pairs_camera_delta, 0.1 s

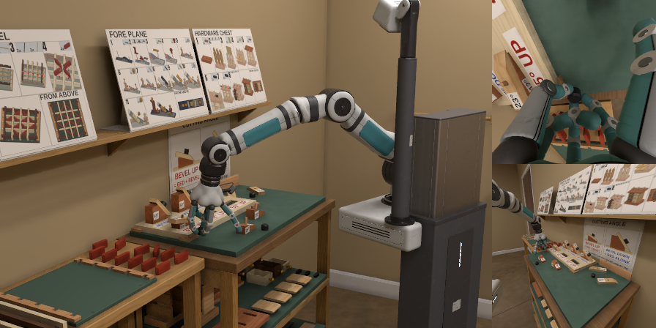R -136 197 1864, -19 94 30, -20 26 -94, 20, tips 0 -16 146, 109 -35 131, 11 15 148, -11 16 148, 20 6 93. Base. Camera 1473, 0 -98 -22

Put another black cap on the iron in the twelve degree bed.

position x=-5 y=-9 z=+8 rotation rx=-2.5 ry=+2.8 rz=+1.1 grip=-14 thumb thumb_x=+0 thumb_y=+8 thumb_z=-4 index index_x=+2 index_y=-1 index_z=-2 middle middle_x=-2 middle_y=-7 middle_z=-3 ring ring_x=+2 ring_y=-5 ring_z=-3 little little_x=+0 little_y=+0 little_z=+0 | base forward=+0 left=+0 turn_left=+0.0
